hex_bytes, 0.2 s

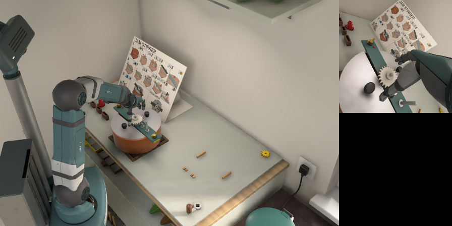R -193 1106 1323, -1 100 3, 39 -2 92, 96, tips 15 -12 123, 24 106 124, 7 106 125. Base. Camera 1270, -2 64 77, 100 4 0

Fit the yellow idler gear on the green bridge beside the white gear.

64B8336BE7BF7EF8C41E880089880A7FD73F80D803768803800800800
